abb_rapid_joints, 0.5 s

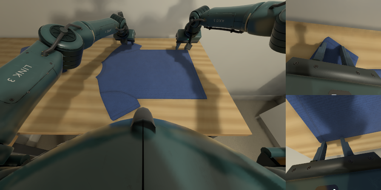R joints 101 21 -125 52 -75 50 29, 708 -229 22, 44 0 -90, 0 100 0, 42. L joints 90 -2 -122 23 -73 38 20, 777 91 18, 65 -10 -75, -16 -99 0, 42. Torso joints 244. Base. Head 0 54. Camera 102 0 382, 58 0 -81, 0 -100 0
T_ROB_R: MoveAbsJ [101.2,21.2,-125.2,51.7,-74.7,49.7,29.1], vmax, fine, tool0;
T_ROB_R: g_MoveTo 41.9;
T_ROB_L: MoveAbsJ [89.7,-1.8,-122.5,22.6,-72.8,37.9,19.7], vmax, fine, tool0;
T_ROB_L: g_MoveTo 41.9;
Set_torso [244.3];
Set_base [0.0,0.0,0.0];
Set_head [0.1,54.4];

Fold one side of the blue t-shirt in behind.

T_ROB_R: MoveAbsJ [100.7,21.1,-125.2,51.5,-74.8,49.3,29.2], vmax, fine, tool0;
T_ROB_L: MoveAbsJ [89.3,-1.9,-122.6,22.3,-72.9,37.6,19.7], vmax, fine, tool0;
T_ROB_L: g_MoveTo 38.9;
Set_base [-0.1,0.0,0.0];
